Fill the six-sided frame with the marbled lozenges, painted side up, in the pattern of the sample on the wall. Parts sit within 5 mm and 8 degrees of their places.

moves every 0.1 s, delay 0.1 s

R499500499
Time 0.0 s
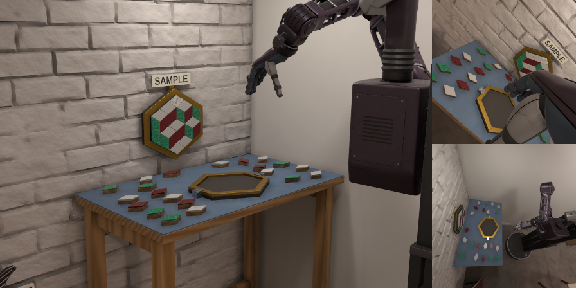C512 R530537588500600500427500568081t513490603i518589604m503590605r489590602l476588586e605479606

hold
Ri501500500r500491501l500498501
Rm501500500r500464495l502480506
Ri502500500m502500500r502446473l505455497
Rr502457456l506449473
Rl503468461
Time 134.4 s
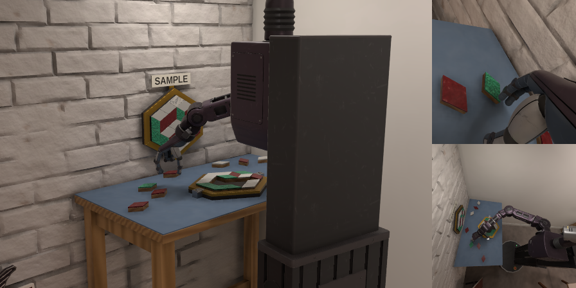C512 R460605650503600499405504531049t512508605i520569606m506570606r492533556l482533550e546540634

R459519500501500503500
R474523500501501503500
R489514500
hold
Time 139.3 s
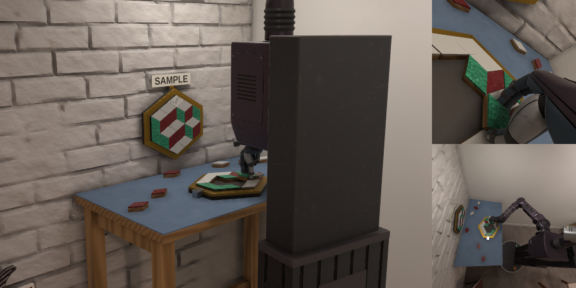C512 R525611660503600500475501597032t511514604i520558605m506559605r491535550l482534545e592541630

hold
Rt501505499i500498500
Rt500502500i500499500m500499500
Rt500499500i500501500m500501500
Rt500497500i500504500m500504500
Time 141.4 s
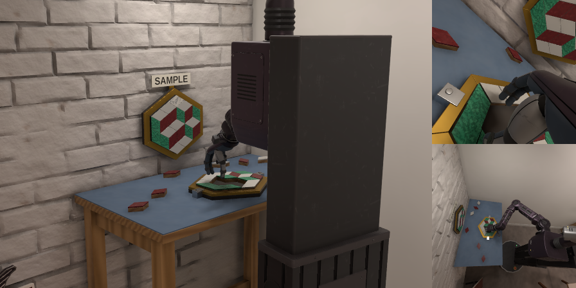C512 R497605641502600501439501579048t513509604i520570605m505570605r492534555l482533550e575542635

R452499466500485501500e458506499
R453500466499485501500e457505497
R453500466499485500500e457503495
R452500466500485500500e456503492
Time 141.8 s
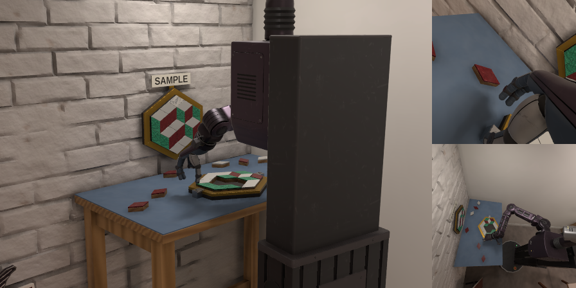C512 R477605627501600501423500564048t513509604i520570605m505570605r492534555l482533550e557544635

R452499466500485501500e456502489
R452499467500485501500
R454501468500485501500
R461513472500485501500
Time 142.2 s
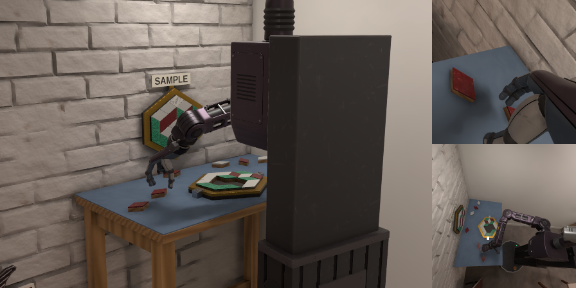C512 R457605613501600500411501546048t513509604i520570605m505570605r492534555l482533550e538545630

R471523478500486501500
R485519488500491501500
hold
R500501499
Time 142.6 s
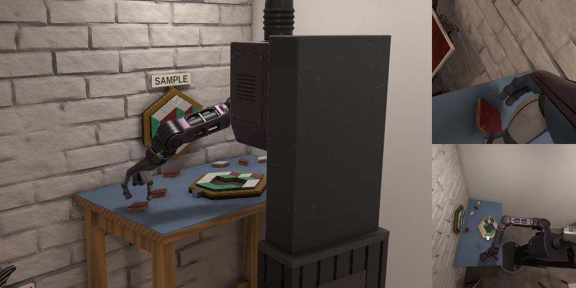C512 R445612604500600500404500529048t513509604i520570605m505570605r492534555l482533550e527549623

hold
hold
R500509499t500505500i500495500m501495500e499502498
R500517500
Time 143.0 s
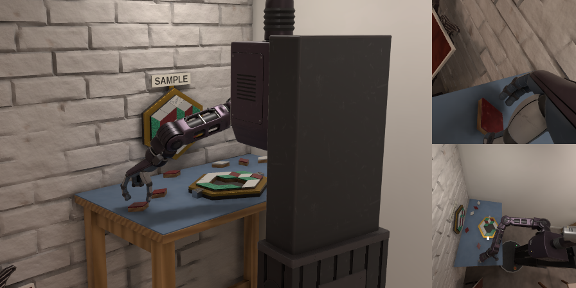C512 R445612604500600500404500528048t513509604i520570605m505570605r492534555l482533550e527549623

R500514499i500495500m500495500
Rt500504500i500495500m500495500
Rt500504500m500495500
Rt500504500i500496500m500495500
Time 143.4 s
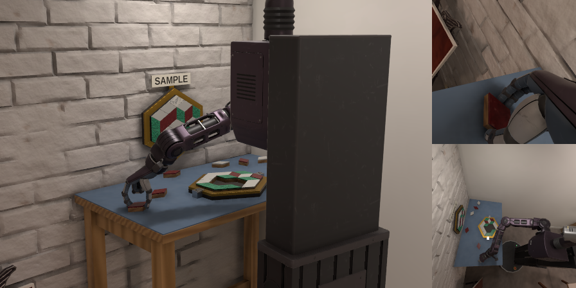C512 R445617604500600500404500528037t513514604i520564605m505564605r492534555l482533550e527551622

Rt500501500i500496500m500494500
R500498499t500499500i500499501m500499500
R500489499500497499500t500505499i500499500m500498499
R501479500500494498500t500509499r500500497l500500498
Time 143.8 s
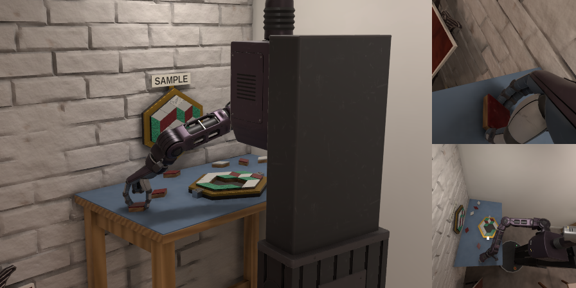C512 R445617604500600500404500528034t513514605i520560605m506560606r492534555l482533550e527551622

R509471506500490497500i500498499m500497499
R519471512501487497500i500497499m500496499
R531480520501485497500r500500498l501500498e527471522
R540493524501484496500r500500498
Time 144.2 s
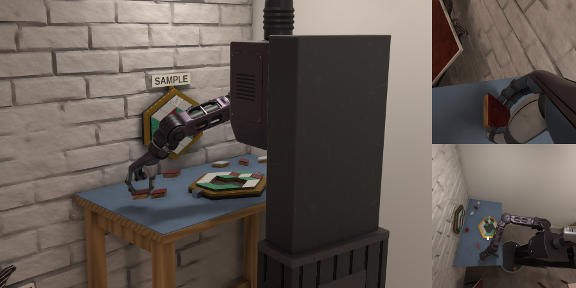C512 R448607607503600501401503516032t513516605i520561605m506561606r492534553l482533548e530542627

R544499527501485496500l500501498
R544500527500485496500
R543500527500485496500
R543500527501485496500t501507499r500501499l500501499
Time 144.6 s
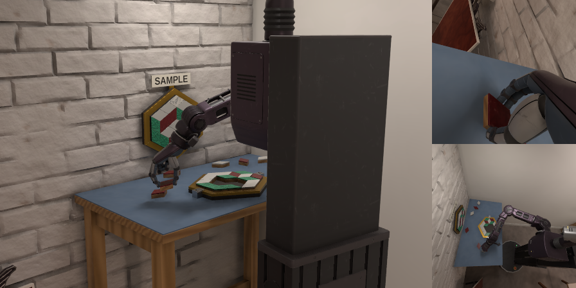C512 R466605618507600503400508494032t513516605i520561605m506561606r492534551l482534546e545534635

R543500526501485496500e532487506
R543499526501485496500e533490504
R542499526501485496500e532495502
R543500526501484496500
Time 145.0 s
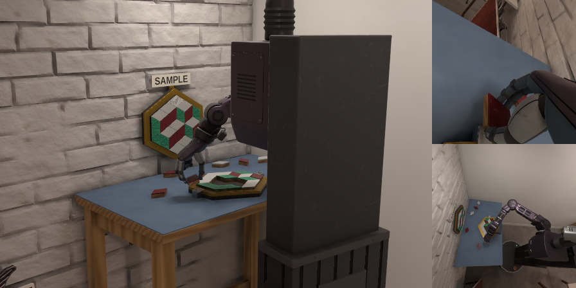C512 R484605630511599506404513473032t513516605i520561605m506561606r492535550l482534545e559528638

R543500526501484496500
R543500527501484496500
R543500526501484496500
R542500525501485496500e523500496
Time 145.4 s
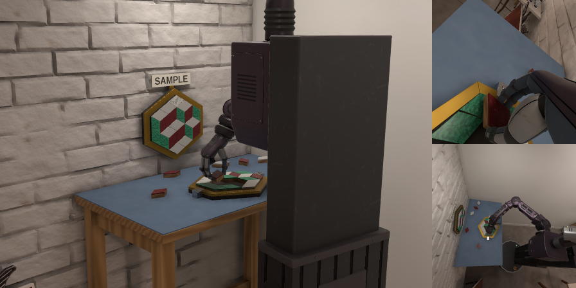C512 R502605641515598510413518453032t513516605i520561605m506561606r492535550l482534545e573530637

R536503521501485497500e515501497
R526505516501486497500e505502499
R513505508501490497500
R504502502
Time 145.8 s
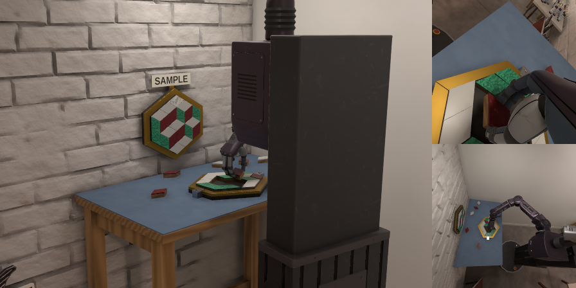C512 R517606651516598514426521436032t513516605i520561605m506561606r492535550l482534545e579530636

hold
hold
R499510497502500500500
R498520496503500499500
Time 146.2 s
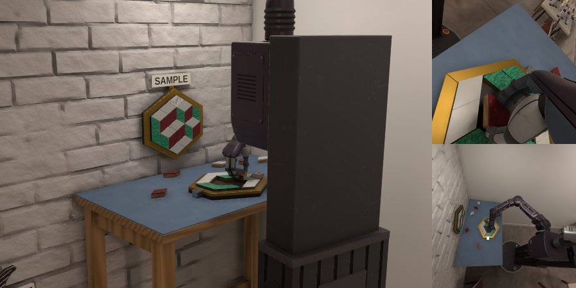C512 R518607651517597515429523434032t513516605i520561605m506561606r492535550l482534545e579531636

R499518496
R500509497
R501503498501500500500
hold
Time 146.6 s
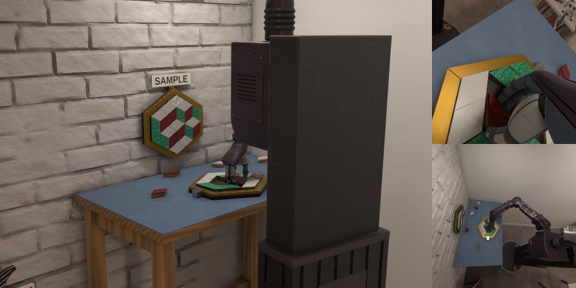C512 R518613651518597518429525434032t513516605i520561605m506561606r492535550l482534545e577533636

hold
Rt501506499i500498500m500497499
Rt500502500i500499500m500499500
Rt500499500i500501500m500501500
Rt500497500i500503500m500503500
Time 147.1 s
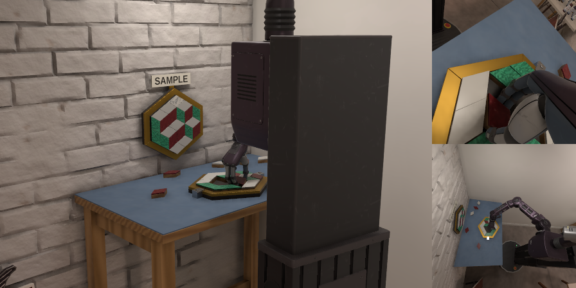C512 R518613650518597519429526434033t512515605i520561605m506561606r492535550l482534545e578533636

R500500499t500495500i500506500m500505500
Rt500493500i500507500m500509500r500500502l500500501
Rt500493500i500506500m500507500r500499504
Rt500497500m500504500r500499504l501498503
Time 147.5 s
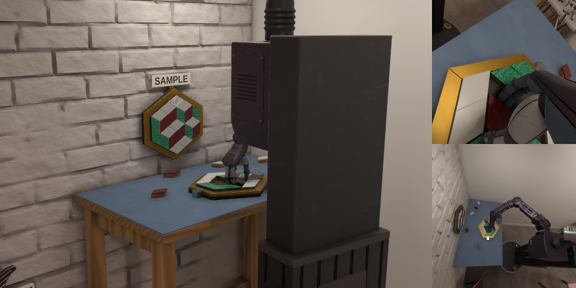C512 R518614650518597518429526434046t512509605i520567605m506568606r492535551l482534545e578533636

R500499499t500501500
R503500503r500500502l500499503
R507500506
R508499508
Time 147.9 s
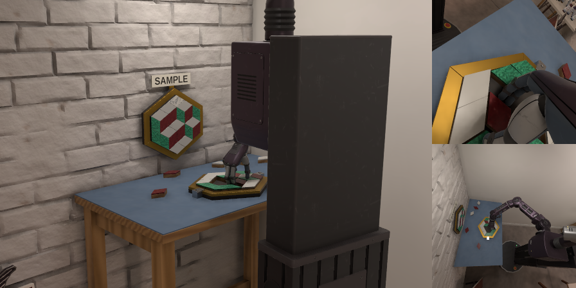C512 R519613651518597518429526434048t512509605i520569605m506570606r492534555l482533549e578534636

R505499506m499500500l500500501
R500499501500500500500
R496496497
R496483496499504502500
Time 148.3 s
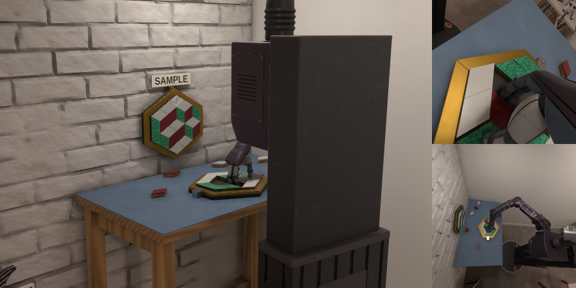C512 R521613653518597518429525434048t512509605i520570605m505570606r492534555l482533550e579534636

R498473500499508503500
R500477510498513505500
R500490522496516506500e504498499
R500496535496518507500
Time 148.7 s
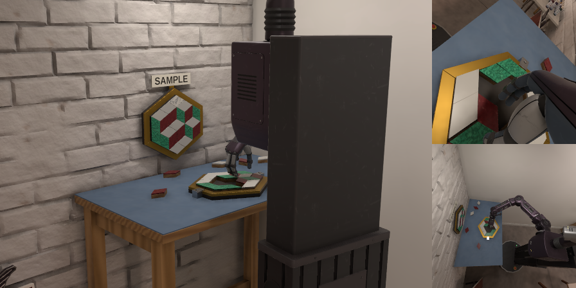C512 R520605656515598513419520444048t512509605i520570605m505570606r492534555l482533550e583531635

R499496544496519507500
R499496548496519507500
R499497547497518507500
R500497539497518507500
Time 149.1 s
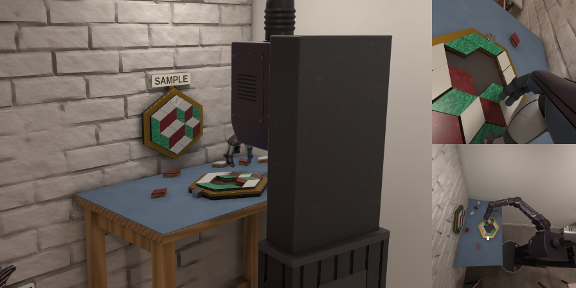C512 R520604674507600504406508467048t512509605i520570605m505570606r492534555l482533550e579534636

R500498529497517507500
R500498515499511504500
R500499505
R500499500501501500500
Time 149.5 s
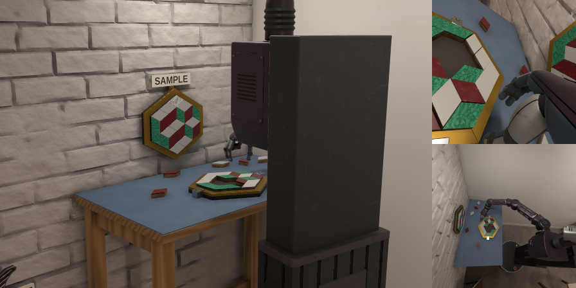C512 R519603685500600500401500486048t512509605i520570605m505570606r492534555l482533550e572538636

hold
hold
B500498502
B501490507
B501479514
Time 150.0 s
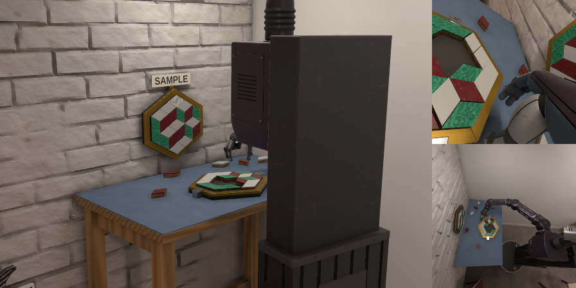C512 R519603685500600500401500486048t512509605i520570605m505570606r492534555l482533550e572538636

B502468521
B503459527
B504452532
B504448535
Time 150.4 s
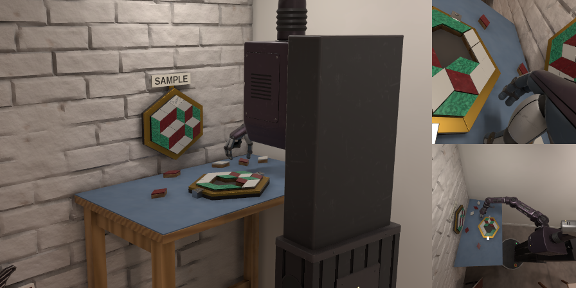C512 R520603691500600500402500480048t512509605i520570605m505570606r492534555l482533550e576538645

B505446537
B505446537
B504448535
B504452532
